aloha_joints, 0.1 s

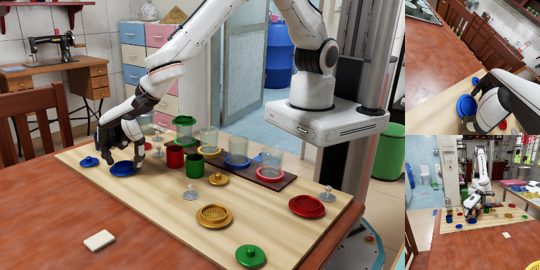R joints -11 39 90 -62 48 80, 755 36 791, -1 0 -100, 70 -72 0, 40, tips 21 24 177, 21 109 178, 9 62 106, -14 57 94, -30 55 85. Torso joints 434. Camera 902 832 1189, -41 -83 -38, -90 44 -1
[-0.195, 0.673, 1.563, -1.086, 0.842, 1.389, 0.29, 0.021, 0.024, 0.177, 0.021, 0.109, 0.178, 0.009, 0.062, 0.106, -0.014, 0.057, 0.094, -0.030, 0.055, 0.085, 0.434]

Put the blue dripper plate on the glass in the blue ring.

[-0.196, 0.680, 1.568, -1.096, 0.834, 1.407, 0.24, 0.021, 0.026, 0.177, 0.021, 0.107, 0.178, 0.009, 0.062, 0.106, -0.014, 0.057, 0.094, -0.030, 0.055, 0.084, 0.434]
